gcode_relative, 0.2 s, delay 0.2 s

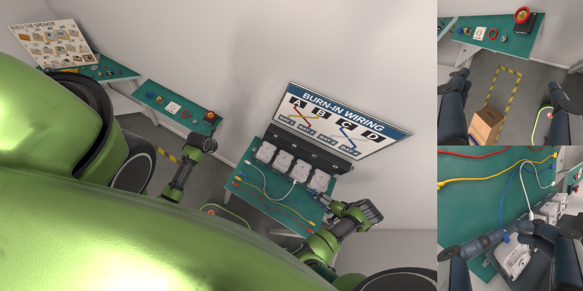R 417 -344 94, 22 62 -75, 22 72 66, 19, tips 0 -19 129, 12 18 131, -12 18 130. L 416 290 181, 37 51 -77, 19 -86 -48, 126, tips 0 75 145, 12 -74 147, -12 -74 147. Base. Camera 86 27 998, 38 20 -90, 46 -89 0

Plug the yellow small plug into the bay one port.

T1 G91 G1 X-13.1 Y-4.7 Z-1.7 A-3.6 B1.6 C-7.4 S19.4
